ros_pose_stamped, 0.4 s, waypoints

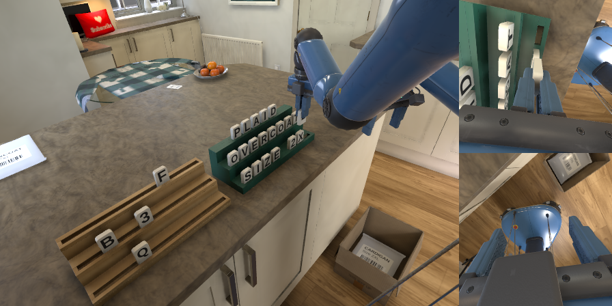R 446 -120 115, 4 1 -100, 0 -100 -1, 94. L 601 62 137, -1 1 -100, -90 -44 0, 11. Base. Camera -85 509 549, 79 -21 -57, -31 -95 -8
right_pose: {position: {x: 0.4464, y: -0.1205, z: 0.1153}, orientation: {x: -1.000, y: 0.000, z: -0.022, w: 0.006}}
right_gripper: {position: 0.0940}
left_pose: {position: {x: 0.6013, y: 0.0618, z: 0.1367}, orientation: {x: -0.847, y: 0.531, z: 0.004, w: 0.001}}
left_gripper: {position: 0.0108}
base: {forward: 0.0000, left: 0.0000, turn_left: 0.000}

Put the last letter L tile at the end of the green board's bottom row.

right_pose: {position: {x: 0.4459, y: -0.1204, z: 0.1155}, orientation: {x: -1.000, y: 0.000, z: -0.022, w: 0.006}}
left_pose: {position: {x: 0.6183, y: 0.0266, z: 0.1245}, orientation: {x: -0.847, y: 0.531, z: -0.001, w: 0.000}}
left_gripper: {position: 0.0000}
base: {forward: -0.0001, left: 0.0000, turn_left: 0.000}
